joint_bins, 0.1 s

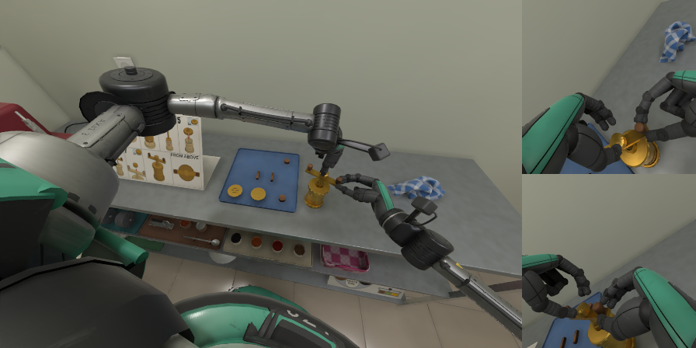R joints 21 55 -50 116 -15 -14 144, 476 -58 149, 24 92 -30, 97 -25 1, 14, tips 16 31 125, 24 59 125, 7 61 126, -10 43 55, -22 42 51. L joints 91 31 -97 107 50 -69 73, 496 -3 175, 0 -1 -100, -97 22 0, 29, tips 15 -26 124, 24 -70 125, 6 -69 125, -10 -40 66, -21 -39 60. Torso joints 306. Base. Head 23 46. Camera 102 32 558, 59 27 -76, 39 -92 -3

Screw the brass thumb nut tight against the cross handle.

127 127 128 127 127 128 128 54 128 126 128 128 130 128 128 130 128 128 127 129 128 128 128 128 119 127 123 129 107 155 79 128 128 128 128 128 128 128 128 128 128 128 128 128 128 128 129 128 128 128 128 128
